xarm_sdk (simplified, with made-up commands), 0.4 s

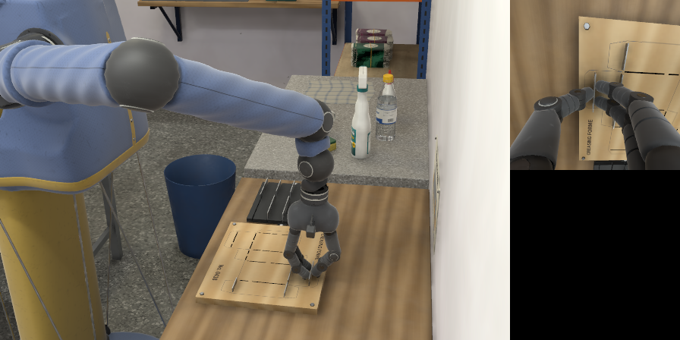R 741 -162 41, -4 0 -100, -99 -16 4, 1, tips 0 -14 176, 15 10 177, -15 10 177. Base. Camera 1135 -1424 936, -34 83 -44, 93 36 -4
arm.set_servo_cartesian([741.3, -161.6, 41.3, 177.6, 0.4, -80.7])
arm.set_gripper_position(4)
arm.move_thumb(0.0, -13.5, 176.5)
arm.move_index(15.2, 9.7, 177.0)
arm.move_middle(-15.2, 9.7, 177.3)
base.move(0.0, 0.0, 0.0)

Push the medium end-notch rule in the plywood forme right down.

arm.set_servo_cartesian([741.5, -160.0, 57.2, 175.8, 0.2, -80.7])
arm.set_gripper_position(0)
arm.move_thumb(0.0, 11.1, 163.7)
arm.move_index(15.2, -8.2, 169.3)
arm.move_middle(-15.2, -8.6, 169.1)
